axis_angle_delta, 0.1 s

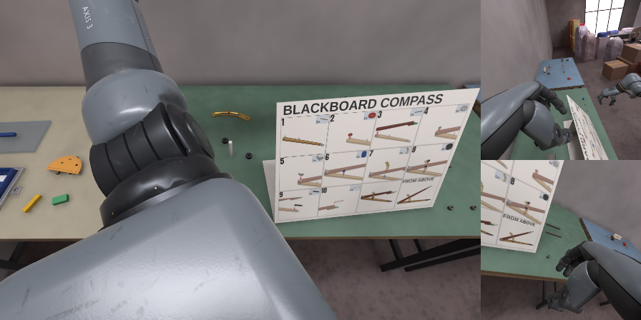R 601 -110 99, -4 8 -100, 83 56 1, 42, tips 17 17 124, 26 75 125, 6 75 125, -13 40 67. L 479 300 460, -13 -48 -87, -97 26 0, 15, tips 17 -24 124, 25 -68 125, 6 -44 75, -13 -40 67. Base. Head 60 56. Camera 86 62 561, 28 49 -83, 87 -50 0

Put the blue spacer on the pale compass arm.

right position: 3.5 1.0 -0.9; rotation: -0.80 -0.59 0.13 5.8; gripper: 3.5; thumb: -0.1 0.4 0.0; index: 0.0 -0.3 0.0; middle: 0.0 -0.3 0.0; ring: 0.0 0.0 0.0
left gripper: 1.5; thumb: 0.0 0.0 0.0; index: 0.0 0.0 0.0; middle: 0.0 0.0 -0.1; ring: 0.0 0.0 0.0
base: 0.0 0.0 0.0
